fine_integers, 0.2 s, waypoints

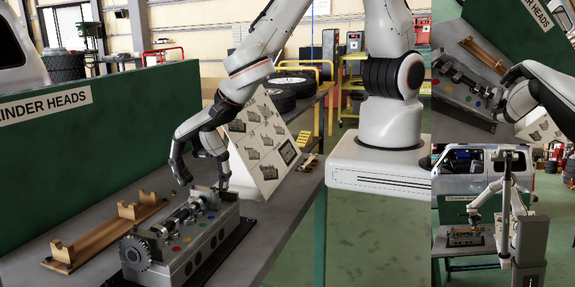R 415 368 143, -1 -10 -99, 100 -5 -1, 82, tips 22 15 177, 33 118 178, 9 117 178, -14 57 94, -30 56 84. Base. Camera -13 1051 476, 47 -83 -29, -88 -48 -6
41547,36839,14277,22312,21162,-1251,8175,2151,1470,17661,3346,11807,17804,928,11743,17796,-1392,5687,9409,-3013,5592,8420,0,0,0

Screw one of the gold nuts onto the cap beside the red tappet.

41562,36831,14269,22307,21159,-1265,8150,2156,1125,17712,3246,12307,17854,828,10843,17496,-1395,5689,9428,-2972,5597,8422,4,5,1
